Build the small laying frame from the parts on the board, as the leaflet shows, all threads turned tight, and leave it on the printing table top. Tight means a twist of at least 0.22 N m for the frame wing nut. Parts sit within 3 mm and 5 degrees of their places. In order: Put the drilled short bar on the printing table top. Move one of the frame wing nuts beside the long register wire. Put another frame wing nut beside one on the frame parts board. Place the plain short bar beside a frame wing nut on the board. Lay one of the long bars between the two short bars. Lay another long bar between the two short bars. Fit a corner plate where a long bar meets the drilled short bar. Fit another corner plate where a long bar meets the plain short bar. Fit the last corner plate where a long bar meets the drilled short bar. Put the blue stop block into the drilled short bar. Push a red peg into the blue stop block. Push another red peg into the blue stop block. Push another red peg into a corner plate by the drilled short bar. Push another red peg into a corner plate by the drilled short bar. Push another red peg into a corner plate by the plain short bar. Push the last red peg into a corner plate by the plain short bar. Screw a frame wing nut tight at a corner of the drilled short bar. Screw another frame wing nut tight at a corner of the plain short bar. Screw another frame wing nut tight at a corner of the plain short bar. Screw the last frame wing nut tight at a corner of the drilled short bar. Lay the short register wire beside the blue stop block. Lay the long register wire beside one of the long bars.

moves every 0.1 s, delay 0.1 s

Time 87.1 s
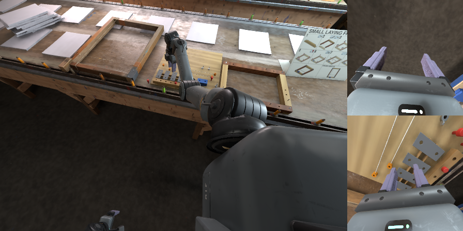C560 R494663443500600500559499419044e518620360 L423721214500600500489500401094e505651179 E417560

R461500497500461501500
R465499498500465501500
R474499498500473501500
R483499499500482501500
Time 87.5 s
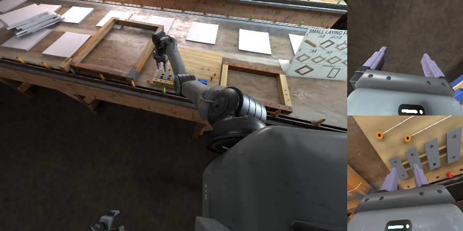C560 R477662442500600500593500464044e513613363 L423721214500600500489500401094e505651179 E417560

R492501499500491500500
R498500500500498500500
R500500500
hold
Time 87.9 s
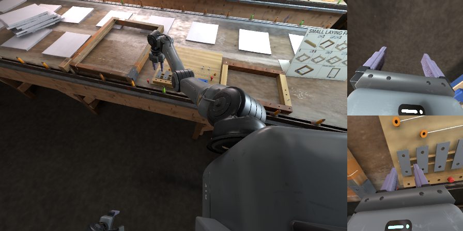C560 R474662441500600500597500475044e512611364 L423721214500600500489500401094e505651179 E417560

hold
hold
R499500500
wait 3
R500508500
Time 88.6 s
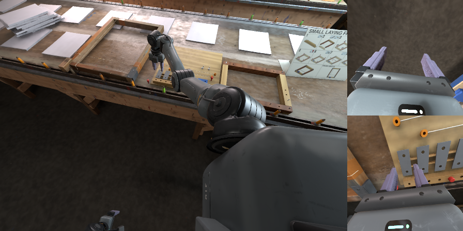C560 R474662441500600500597500475044e512611364 L423721214500600500489500401094e505651179 E417560

R500516500
R501519500
R501518500
R500513500
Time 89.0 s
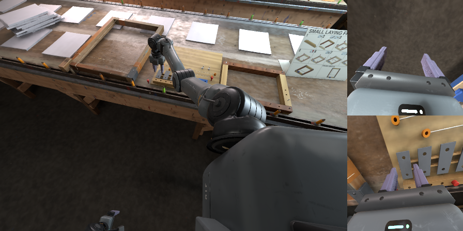C560 R474669441500600500597500475044e514611364 L423721214500600500489500401094e505651179 E417560

R500508500
R500505500
R499502500500500500476
hold
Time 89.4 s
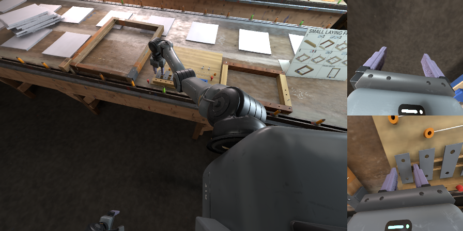C560 R474672441500600500597500475044e514611364 L423721214500600500489500401094e505651179 E417560

R500500500
hold
hold
hold
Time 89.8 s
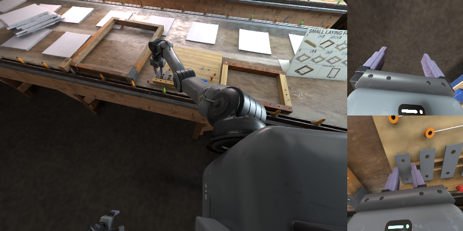C560 R474672441500600500597500475033e514611364 L423721214500600500489500401094e505651179 E417560

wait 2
R503491502500503500500
R508483506500508500500
R517480515500517500500
R525481522500526500500
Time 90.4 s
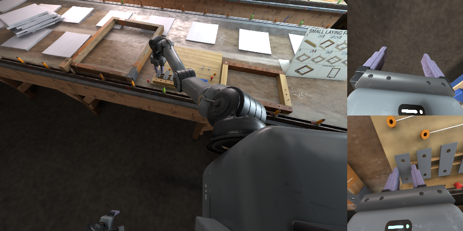C560 R478667444500600500592500462033e515610365 L423721214500600500489500401094e505651179 E417560

R529483524500529500500
R528487522500528500500
R521491517500521500500
R513494512500514499500
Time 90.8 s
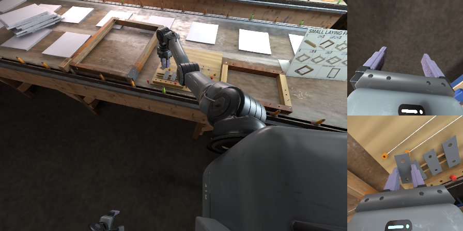C560 R488661453499600499572500431033e519603370 L423721214500600500489500401094e505651179 E417560

R506497506501507499500
R502498502501502500500
hold
hold
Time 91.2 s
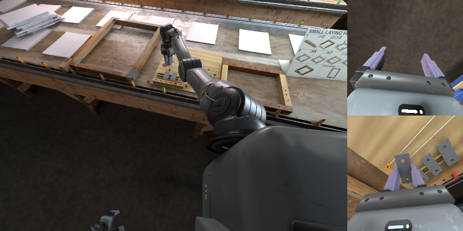C560 R491660455500600500566500424033e520602371 L423721214500600500489500401094e505651179 E417560

hold
B501499495
B503496486
B506494476
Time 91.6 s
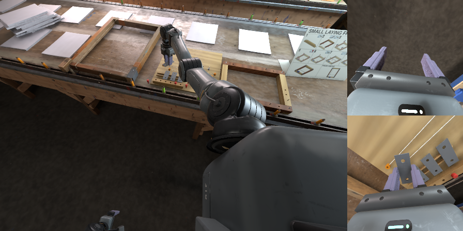C560 R493660456500600500565500424033e522602372 L422721215500600500488500401094e504651181 E417560

B508492467
B509489458
B511487450
B512485442
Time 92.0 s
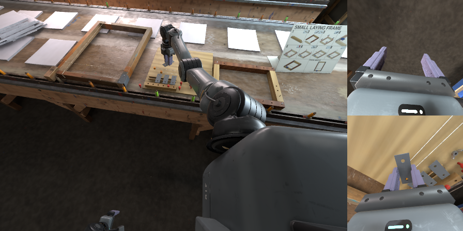C560 R500659452500600500562500422033e528601368 L422720214500600500484500401094e501650178 E417560

B513484436
B515482431
B516481427
B516480424
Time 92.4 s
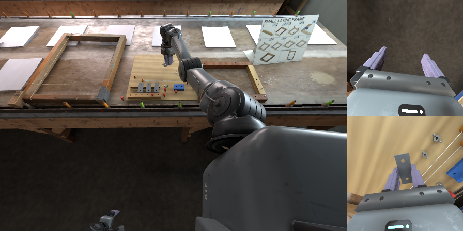C560 R502658460500600500561500421033e529599376 L420718223500600500483500401094e498649186 E417560

B516480422
B516480421
B516480422
B516480424
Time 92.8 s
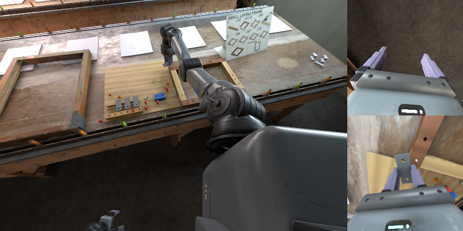C561 R500662455500600500561500421033e527604370 L417723218500600500482500402094e495654181 E417560

B515481427
R500500500 B514482431
B513484437
B512486443
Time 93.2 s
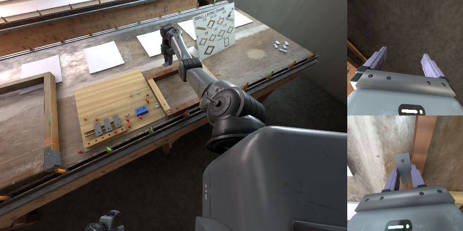C560 R504660461500600500561500421033e527602375 L420721225500600500482500402094e500652185 E417560

B511488451
B509489459
B506493467
B502498476
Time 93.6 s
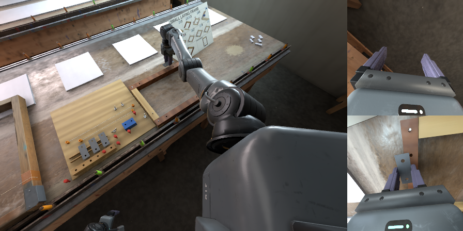C561 R496661453500600500563500422033e523603368 L419722215500600500485500401094e500653178 E417560

B500500486
hold
hold
hold
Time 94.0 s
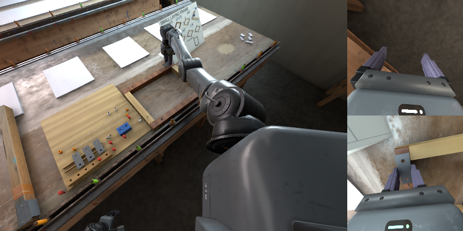C561 R490664451500600500566500425033e519606367 L423724209500600500489500401094e506655175 E417560

hold
hold
hold
hold
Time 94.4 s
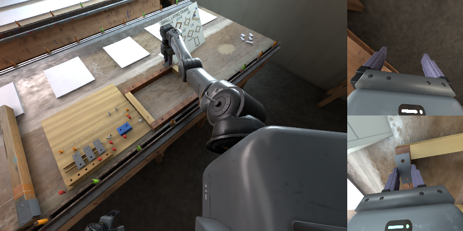C561 R490664451500600500566500425033e519606367 L423724209500600500489500401094e506655175 E417560

R502499502
R504499503500501500500
R504499503
hold
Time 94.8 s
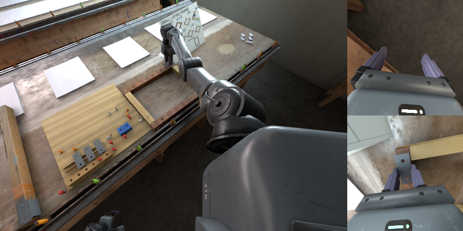C561 R494659451500600500565500424033e521600366 L423720209500600500488500401094e505650174 E417560

hold
hold
R500507500
R500514500
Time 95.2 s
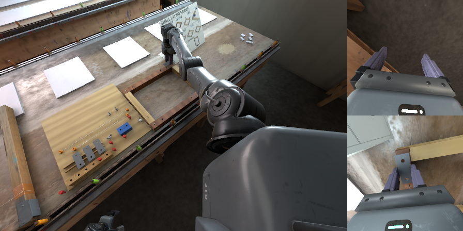C561 R491665452500600500566500424033e520604367 L423724209500600500489500401094e506655175 E417560

R500514500
R500511500
R500508500
R500506501500500500510
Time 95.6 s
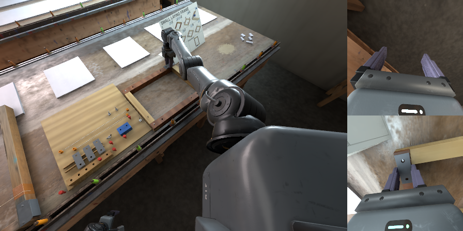C561 R491670452500600500565500424033e520604368 L423724209500600500489500401094e506655175 E417560

R500503500500500500509
R500501500
hold
hold
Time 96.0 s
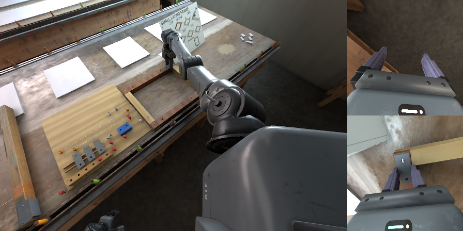C561 R491671452500600500565500424042e520603368 L423724209500600500489500401094e506655175 E417560

hold
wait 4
R495489498500499500500
R487479493500497500503
R472479484500494500500
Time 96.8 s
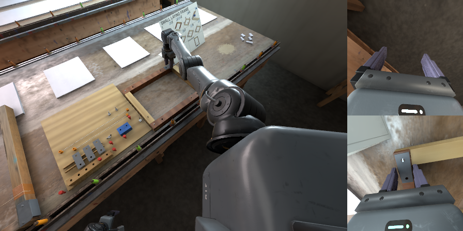C561 R490667451500600500566500425042e519605367 L423724209500600500489500401094e506655175 E417560

R457485475499490500500
R448493469499488500500
R446498467500487500500
R447500466500487500500
